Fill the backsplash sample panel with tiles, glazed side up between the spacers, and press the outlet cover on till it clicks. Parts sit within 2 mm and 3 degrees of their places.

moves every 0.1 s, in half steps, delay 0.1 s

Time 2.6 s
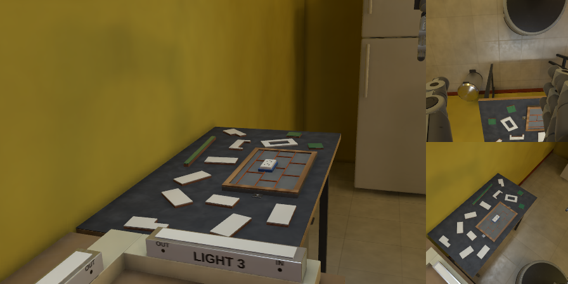C517 R661538591500600500455500411152t500408676i530590678m500590678r470590678e701434508

hold
B503500500
B511500500
B523500500
B534500500
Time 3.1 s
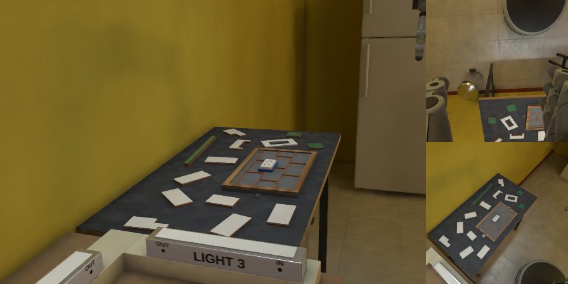C517 R659538592500600500455500411152t500408676i530590678m500590678r470590678e699434508

B543500501
B551500501
B558500500
B563500500
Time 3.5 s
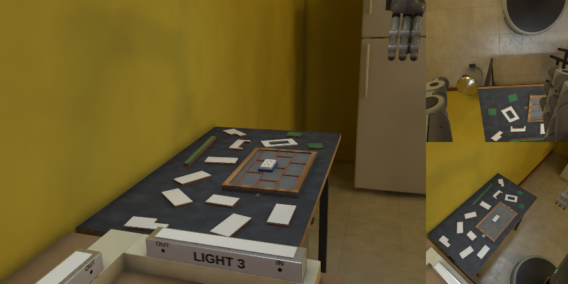C517 R641538601500600500455500411152t500408676i530590678m500590678r470590678e683434517

B565500501
B565500501
B563500501
B559500500
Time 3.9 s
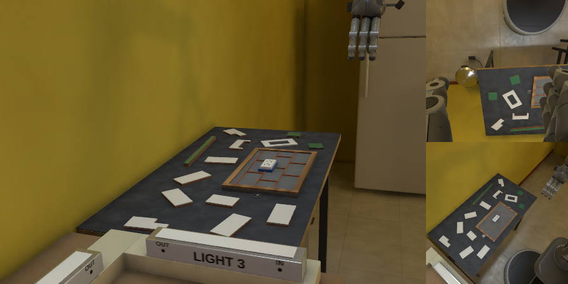C517 R615538614500600500455500411152t500408676i530590678m500590678r470590678e658434529

B553500500
B546500500
B537500501
B526500501
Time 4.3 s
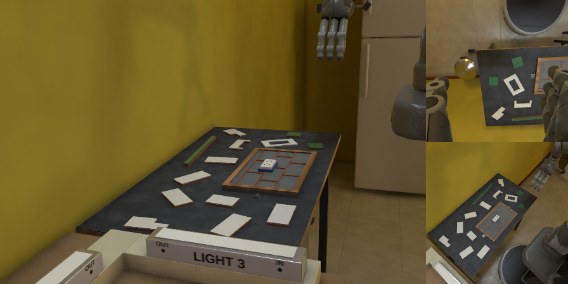C517 R595538624500600500455500411152t500408676i530590678m500590678r470590678e636434540

B515500500
hold
hold
hold
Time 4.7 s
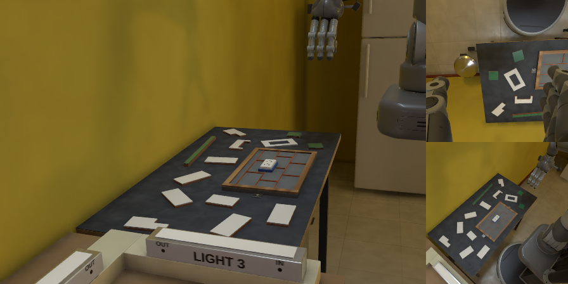C517 R590538627500600500455500411152t500408676i530590678m500590678r470590678e630434544

hold
hold
hold
hold
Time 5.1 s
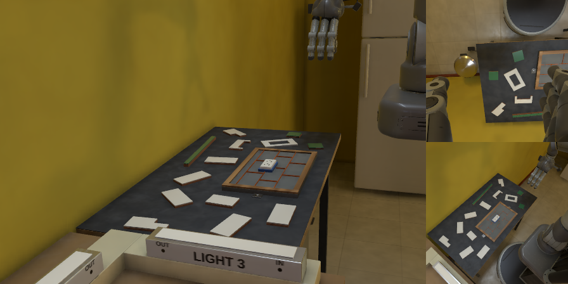C517 R590538627500600500455500411152t500408676i530590678m500590678r470590678e630434543

Ri500504498r500504498
Ri500515493r500515493
Ri500524487r500524487
Ri500528483r500528483
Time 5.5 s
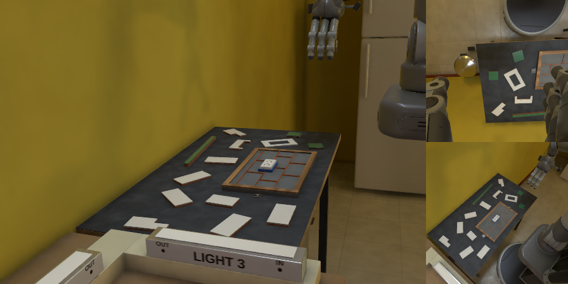C517 R590538627500600500455500411152t500408676i530599674m500590678r470599674e630434543

Ri500521485r500521485
hold
hold
Ri500502498r500502498
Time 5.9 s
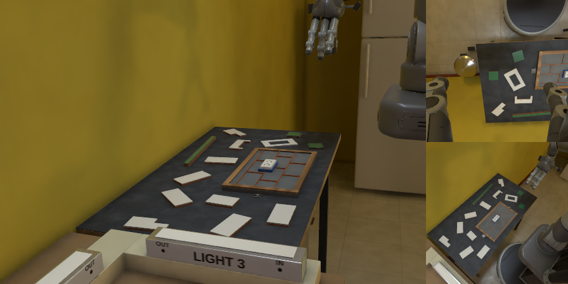C517 R590538627500600500455500411152t500407676i530623658m500590678r470623658e630434543

Rt500503500m500498500
R498506501t500511500m500489500
R495514503t500512500m500488500
R489532506t500511499m500489499
R485548510498498501500t500508499m500490499
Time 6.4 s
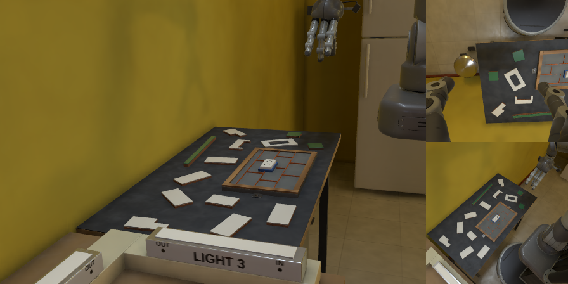C517 R589541627500600500455500411138t500418676i530624657m500579679r470624657e630434545

R478566514t500507500m500489500
R473578517498498501500t500506500m500488500
R471584518t500507500m500488500
R471584518499498503500t500507500m500488500
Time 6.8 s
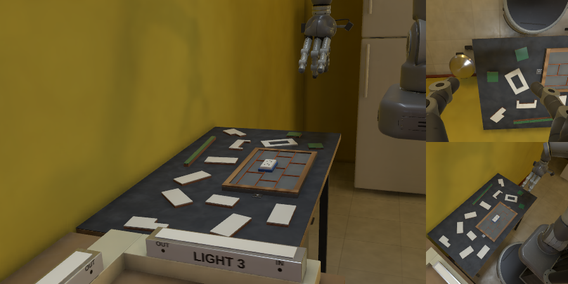C517 R584556630500600498456498410116t500426676i530624657m500566678r470624657e631439556

R471582518499498503500t500508500m500488500
R472582520501498502500t500508499m500488500
R469584519501498502500t500509499m500488497
R471584518500496500500t500509500m500488492
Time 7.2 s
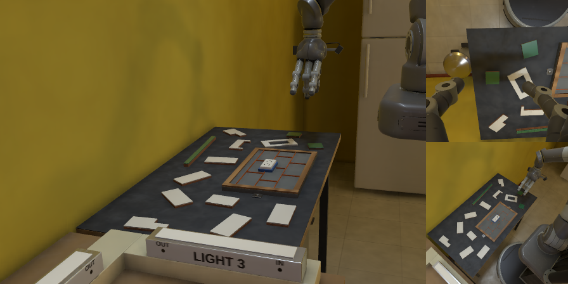C517 R578574635499600497458497409094t500435676i530624657m500551678r470624657e629448571

R471580518498496501500t500509500m500487486
R471578518t500510500m500488485e487554555
R472576520t500510500m500496493
R471572518501498502500t500510497m500497495
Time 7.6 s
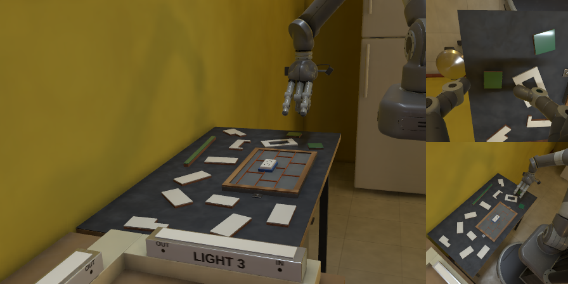C517 R572593638499600495459495409067t500445676i530624657m500534663r470624657e625459585

R475558516499498503500t500512490m500499498
R482546512t500512486
R489528508501498502500t500512485
R491516505t500507496i500498502m500497499r500498502
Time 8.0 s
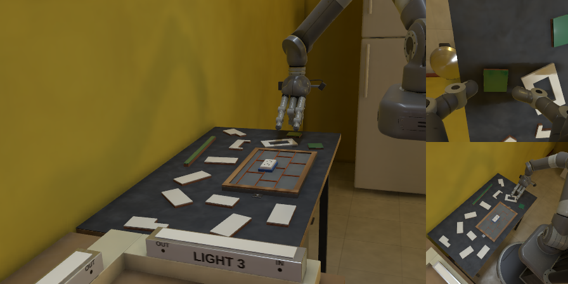C517 R567605642498600494460494408050t500459666i530624657m500533660r470624657e621470593

Rt500497504i500501500m500501500r500501500
Rt500498501m500501500
Rt500501495
Rt500501498i500499501m500498499r500499501
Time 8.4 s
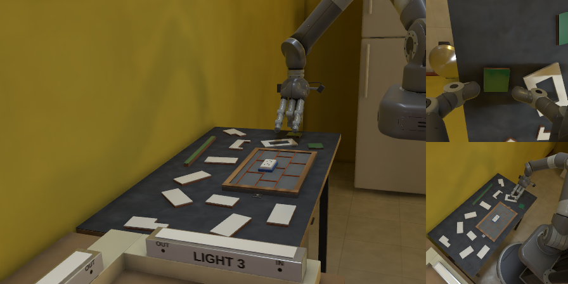C517 R566606642498600494461494408048t500462663i530625657m500533660r470625657e621471594

R500502500t500499499m500500501
R499514498t500499500m500499500
R496530497t500502498i500498501m500498500r500498501
R497532499t500502498i500501499m500501500r500501499
R500524500t500502498m500501500
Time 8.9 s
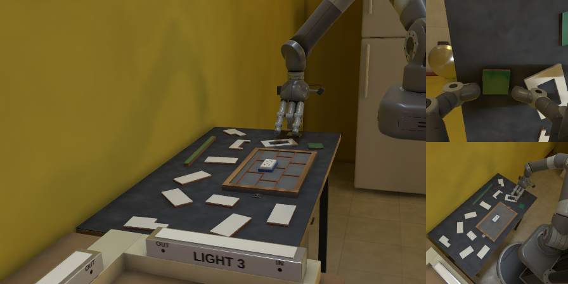C517 R566609642498600494461494408046t500463660i530623658m500532660r470623658e620473595

R500514500
R499508498
R500504500
hold
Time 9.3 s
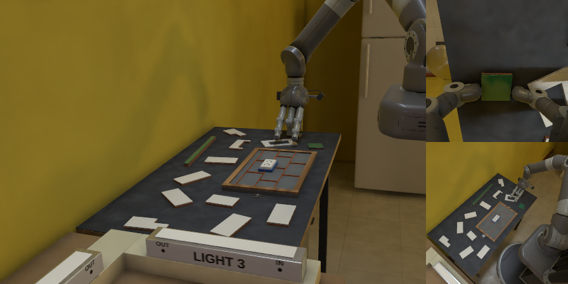C517 R566613642498600494461494408045t500465658i530625657m500533660r470625657e619475597

Rt500503500m500495500
hold
Rt500504500m500495500
Rt500506500m500495500
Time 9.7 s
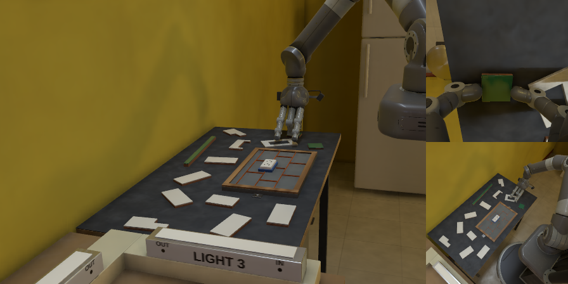C517 R566613642498600494461494408040t500466658i530625657m500530660r470625657e619476597

Rt500502499i500499501m500498499r500499501
Ri500496504m500496498r500496504
R499498498i500494505m500496498r500494505
R499490498i500494505r500494505
R500484500i500496503r500496503
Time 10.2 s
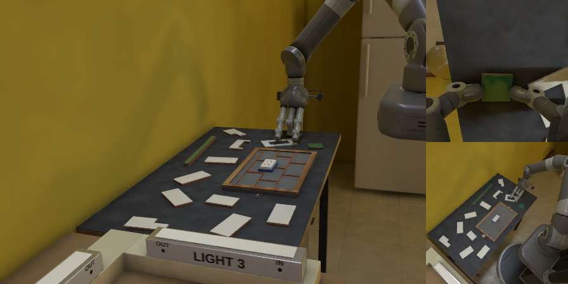C517 R566613642498600494461494408039t500467658i530619662m500529660r470619662e619475597

hold
hold
hold
R497480490
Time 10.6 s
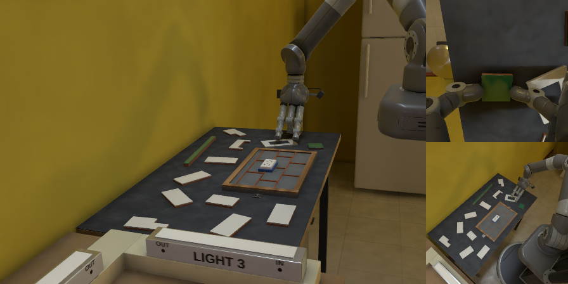C517 R566611642497600494461494408039t500467658i530613667m500529660r470613667e619474596

R492460477
R485454456
R479460432500498500500i500504497r500504497
R471476409
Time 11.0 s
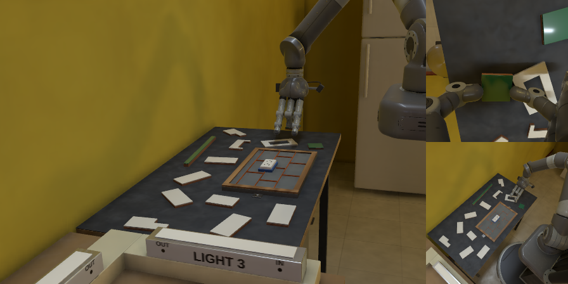C517 R563603635497600495461494408039t500467658i530613667m500529660r470613667e619468592

R465492394
R464500388
R464500388
R464500388497498499500
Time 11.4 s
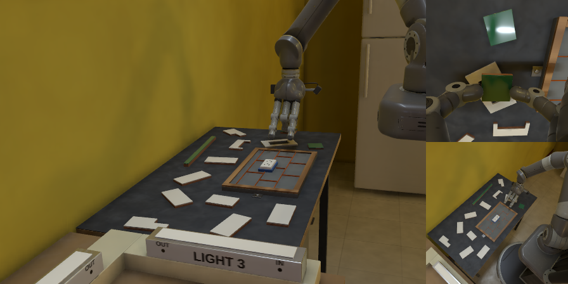C517 R556602612497600495462495408039t500467658i530615665m500529660r470615665e614459583

R463500386
R461500387e463478466
R464498388e460480465
R464498388500498500500e457482462
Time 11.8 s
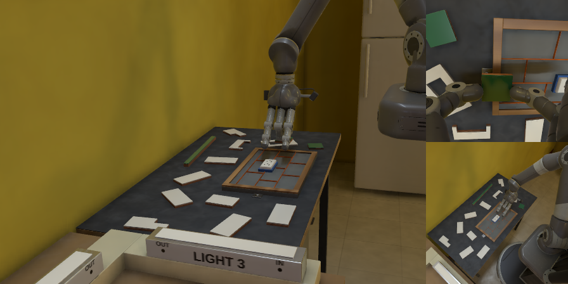C517 R547602587498600495462494408039t500467658i530615665m500529660r470615665e606453575

R464500388
R463500386
R464500388497498499500
R464500388
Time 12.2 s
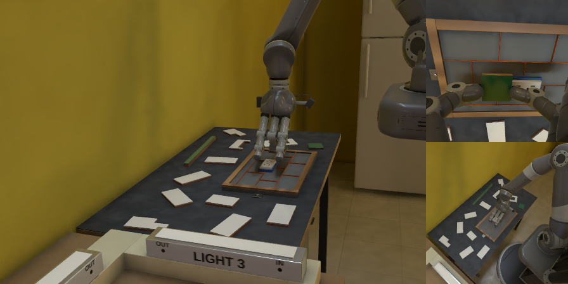C517 R539601562498600495463495407039t500467658i530615665m500529660r470615665e595449565

R462500389
R463504386
R465510389
R470514407500498500500
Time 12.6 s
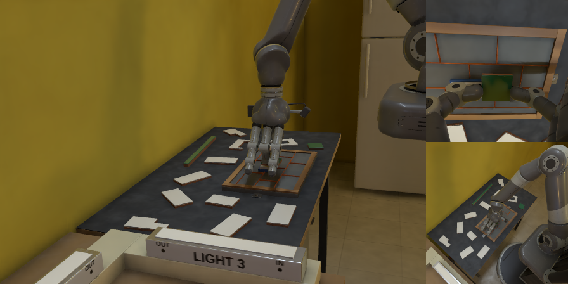C517 R531602537499600494463494407039t500467658i530615665m500529660r470615665e583448555

R477516428
R486514453
R493510474
R496504489
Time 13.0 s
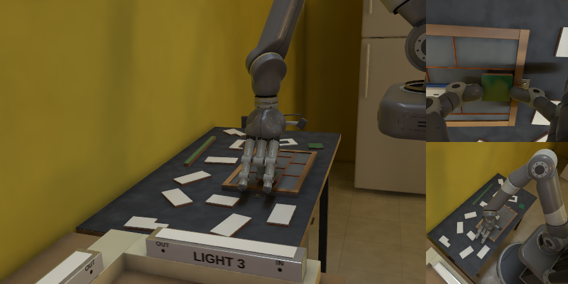C517 R527606523499600495464495407039t500467658i530615665m500529660r470615665e573451546

hold
hold
R501500502
hold
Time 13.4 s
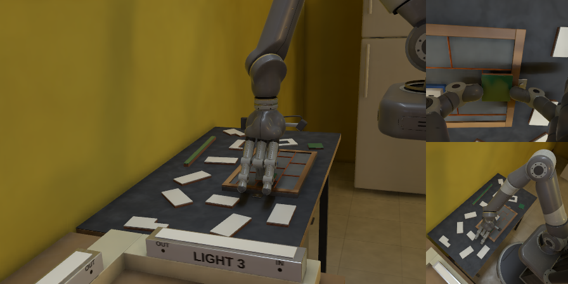C517 R526606522499600495464494407039t500467658i530615665m500529660r470615665e572451546

R500506500
R499514498
R497516499
R500514500
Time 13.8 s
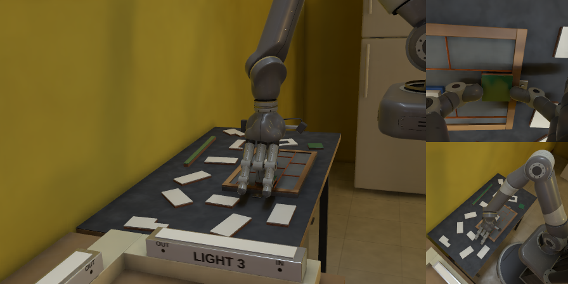C517 R526608522499600494464494407039t500467658i530615665m500529660r470615665e571452546

R500510500
R500506500t500501500i500501499m500497499r500501499
R501504502m500499500
Rt500499500i500501500m500501500r500501500
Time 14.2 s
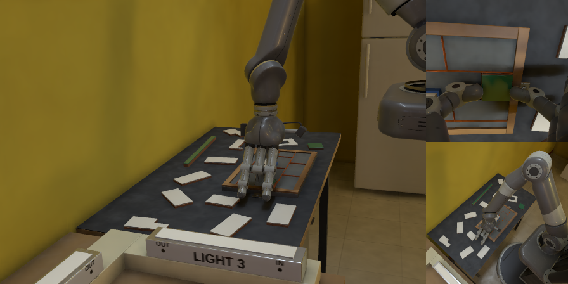C517 R526610522499600494464494407039t500467658i530615666m500529660r470615666e569453545

Rt500497500m500502500
Rt500496500i500502499m500503500
Rt500498500i500503498m500503500r500503498
Ri500506496r500506496
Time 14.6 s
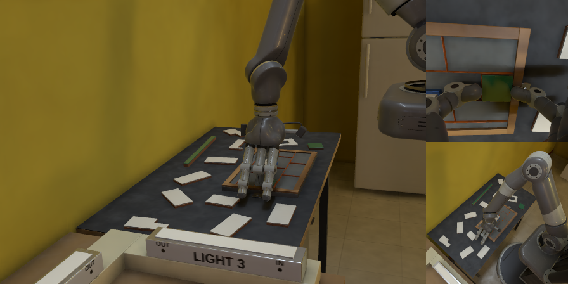C517 R526610522499600494464494407044t500465658i530615665m500532661r470615665e569454545

Ri500507495r500507495
Ri500506495r500505495
Rr500504496
Ri500503497r500504497
hold
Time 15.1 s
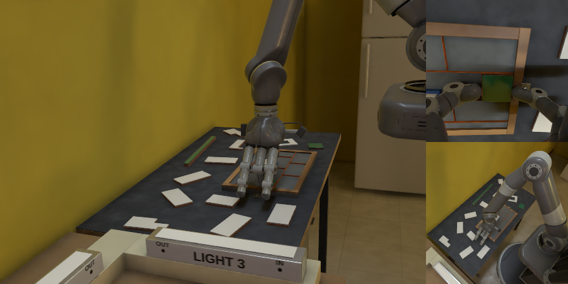C517 R526610522499600494464494407045t500464658i530623659m500533661r470622659e569454545

hold
R500490500i500501499
R499480498
R492468498499504498500
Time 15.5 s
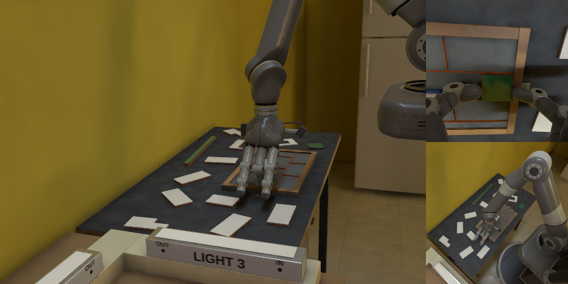C517 R526609522499600494464494407045t500464658i530624657m500533661r470625657e569453545

R477460496499508498500
R455466493500516500500
R431476487500524500500
R410488481502534499500
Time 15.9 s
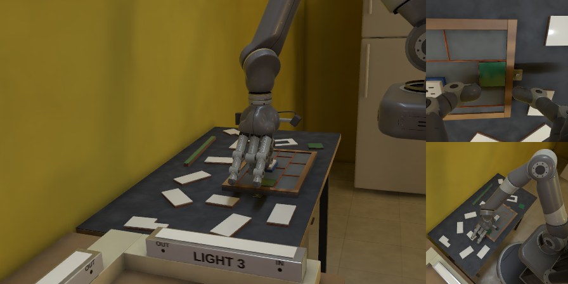C517 R521602521498600494458494410045t500464658i530624657m500533661r470625657e573450545

R391496480504540498500
R386500478502542499500
R386502478503542501500
R386506480503542501500
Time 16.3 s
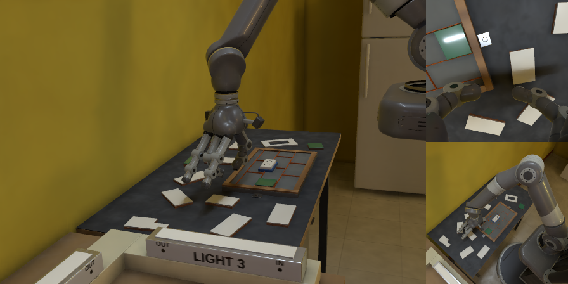C517 R499600517499600496434496425046t500464658i530624657m500533661r470625657e562457540

R389512481503540501500e439560472
R405516484503534501500
R427518488503526501500
R452514492501518502500
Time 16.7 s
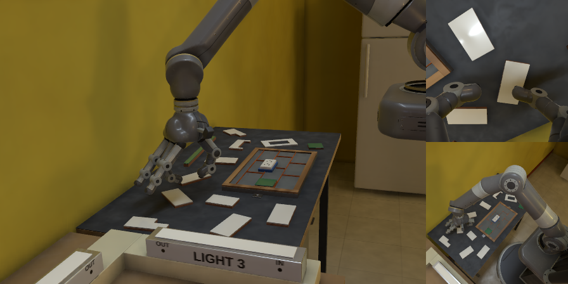C517 R475603513499600499414499448046t500464658i530624657m500533661r470625657e549470534

R472512495501510502500
hold
hold
hold
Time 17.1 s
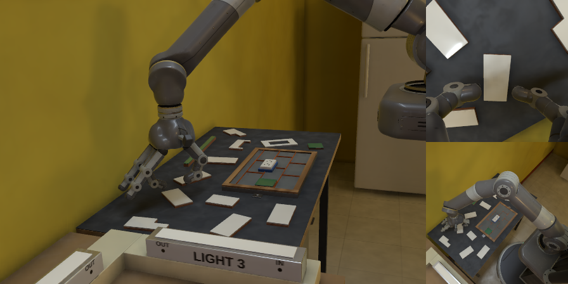C517 R468605512500600499410499457046t500464658i530624657m500533661r470625657e544475531

R501518502499500503500
R501536502
R500536500
R499522498
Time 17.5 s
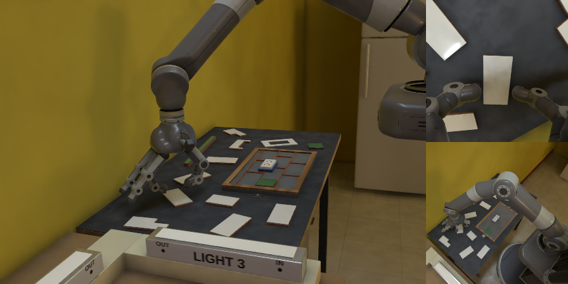C517 R468609512498600499410498456046t500464658i530624657m500533661r470625657e543477531

R500512500
R501508502
hold
hold
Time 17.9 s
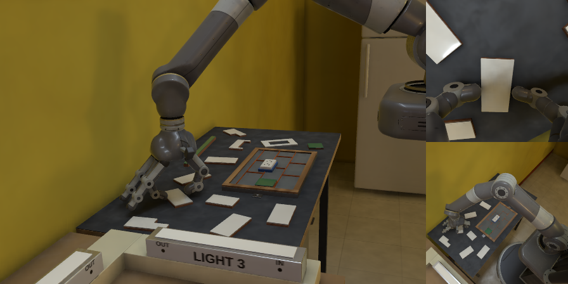C517 R468613512498600499410498456046t500464658i530624657m500533661r470625657e542479531

Rt500502500m500495499
Rt500503500
Rm500495500
Rt500506500m500495500
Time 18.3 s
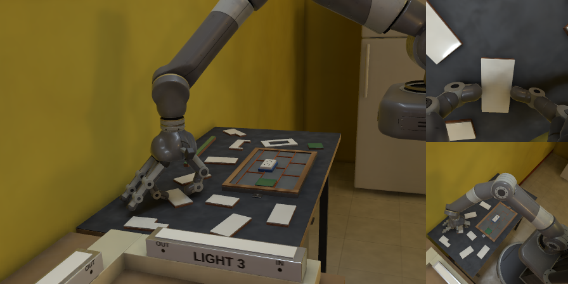C517 R468613512498600499410498456040t500466658i530624657m500529660r470625657e542479531

Rt500501500m500499500
Rt500503499i500496503m500497498r500497503
R500500500t500502499i500493506r500494505
R500492500t500503499i500493506m500496498r500494505
R500484500i500494505
R500486500i500493505r500495504
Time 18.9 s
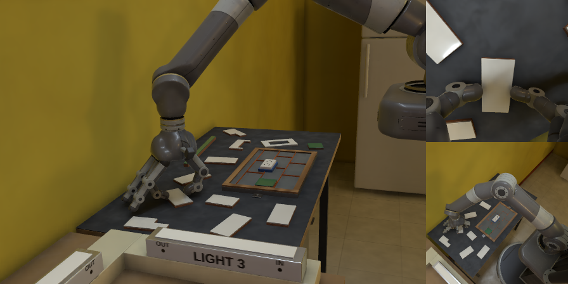C517 R468612512498600499410498456039t500467658i530619662m500530660r470619661e542479531

Rr500494504
Ri500495503
hold
R503496501r500497502
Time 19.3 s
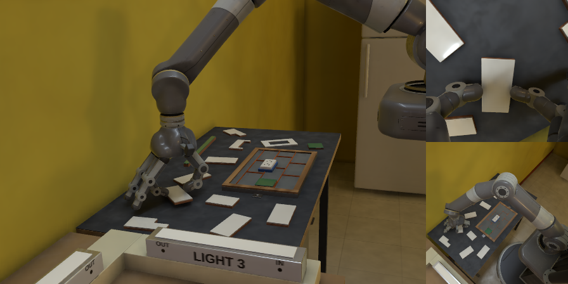C517 R468611512498600499410498456039t500467658i530612667m500530660r470613666e543478531

R509480504500502500500
R521462509500506500500
R545454519500512500500
R568460529500520500500
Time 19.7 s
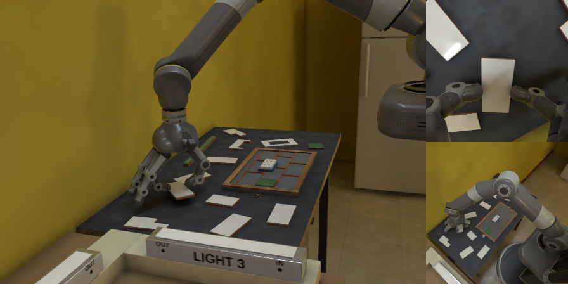C517 R470607513498600499409498458039t500467658i530610667m500530660r470611668e545474531

R588476541500526500500
R603492546499530498500
R611500549501532497500
R613500548501532497500
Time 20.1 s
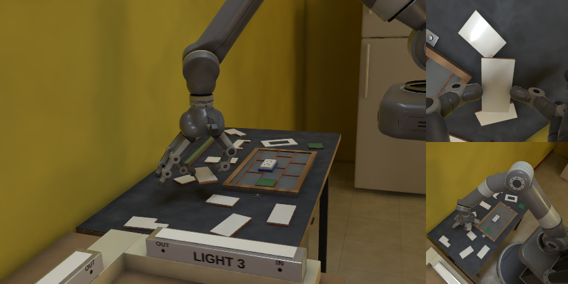C517 R489601521497600500403497476039t500467658i530610667m500530660r470610668e557460534

R612500546499532498500
R611500549499532498500
R609500550501532497500
R610500547501532497500
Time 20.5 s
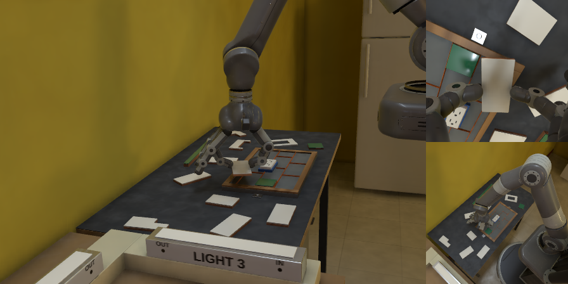C517 R513601531497600500400497501039t500467658i530610667m500530660r470610668e570450535

R610504547501532497500
R607510546501530497500
R593514540501526497500
R572516531499520498500
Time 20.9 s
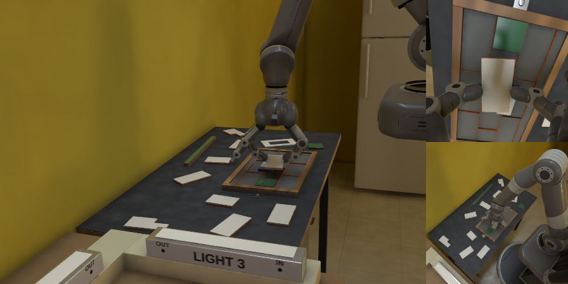C517 R537602542498600501403498525039t500467658i530610667m500530660r470610668e580443537

R546514521500512500500
R527510512502508499500
R511504503501504497500
hold
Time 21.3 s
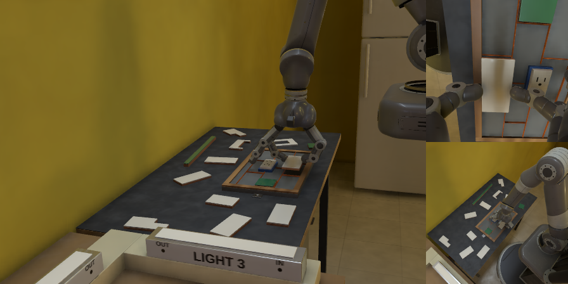C517 R549605547498600501407498535039t500467658i530610667m500530660r470610668e582443539

hold
hold
R501506502
R499514503
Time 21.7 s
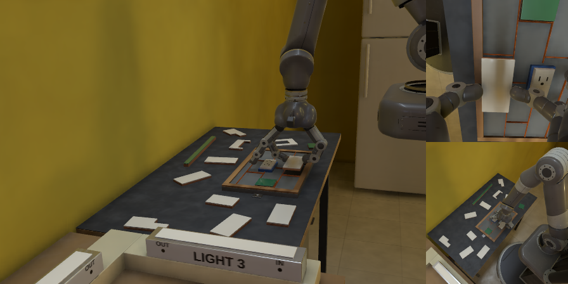C517 R549605547499600501407499536039t500467658i530610667m500530660r470610668e582443539

R498516501
R500514500
R500508500
R500506500t500502499m500497499
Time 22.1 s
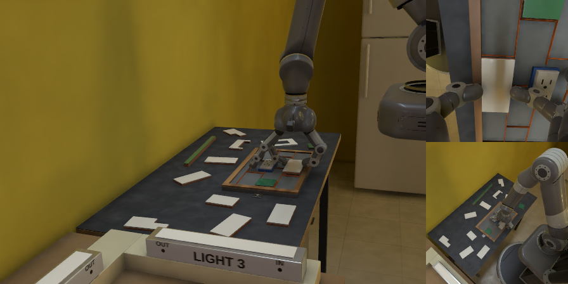C517 R549609547499600501407499536039t500467658i530610667m500530660r470610668e578445540

Rt500501500m500499500
Rt500499500m500501500
Rt500498500m500503500
Rt500497500
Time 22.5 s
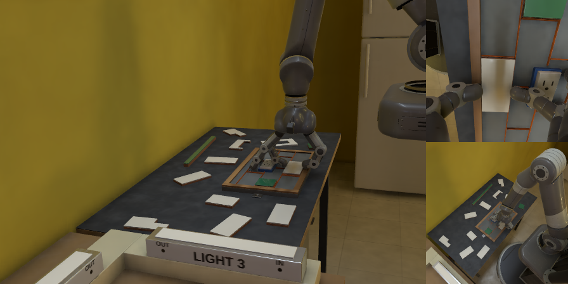C517 R549609547499600501407499536040t500467658i530610667m500530660r470610668e577446540

Ri500505497m500503500r500505496
Rt500499500i500510493r500510493
Ri500511492r500511492
Ri500509493r500509493
